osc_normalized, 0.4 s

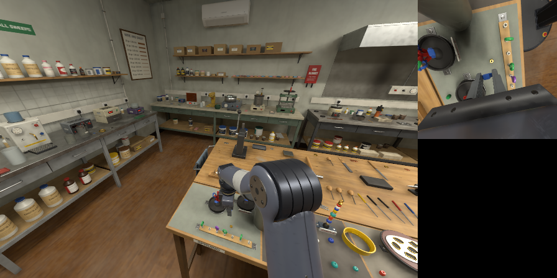R 483 175 94, -5 -12 -99, -100 1 5, 23. Base. Camera 30 175 709, 87 20 -46, 23 -97 0

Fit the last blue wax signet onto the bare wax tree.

[0.304, 0.092, 0.024, 0.286, 0.004, 0.334, 0.66, 0.000, 0.000, 0.000]
